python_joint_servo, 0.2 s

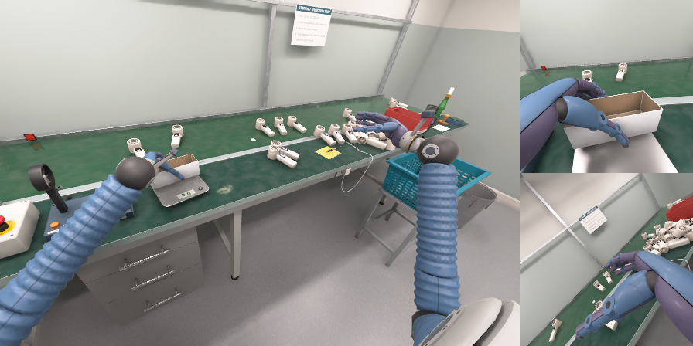R joints 7 37 54 122 66 -60 72, 549 -696 1033, 83 56 -9, 56 -83 2, 116, tips 15 -27 139, 23 111 142, 6 111 142, -11 111 137. L joints 56 15 -49 104 11 -71 87, 824 -123 820, 33 -59 -73, -94 -30 -18, 73, tips 15 3 143, 23 -84 142, 6 -85 142, -10 -86 138. Torso joints 229. Camera 142 -50 1284, 68 -45 -59, -50 -86 8
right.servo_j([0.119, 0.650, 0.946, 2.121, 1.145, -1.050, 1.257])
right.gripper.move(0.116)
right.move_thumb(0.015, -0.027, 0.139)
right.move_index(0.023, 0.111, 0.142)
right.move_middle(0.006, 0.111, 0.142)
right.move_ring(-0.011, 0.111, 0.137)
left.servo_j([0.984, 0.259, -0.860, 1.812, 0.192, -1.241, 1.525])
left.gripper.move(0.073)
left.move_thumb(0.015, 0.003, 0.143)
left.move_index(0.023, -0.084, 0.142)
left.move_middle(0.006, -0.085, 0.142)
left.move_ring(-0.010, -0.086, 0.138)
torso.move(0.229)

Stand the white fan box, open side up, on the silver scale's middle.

left.servo_j([0.969, 0.264, -0.862, 1.807, 0.181, -1.224, 1.527])
left.gripper.move(0.058)
left.move_thumb(0.014, -0.001, 0.144)
left.move_index(0.023, -0.080, 0.141)
left.move_middle(0.006, -0.082, 0.141)
left.move_ring(-0.010, -0.085, 0.137)
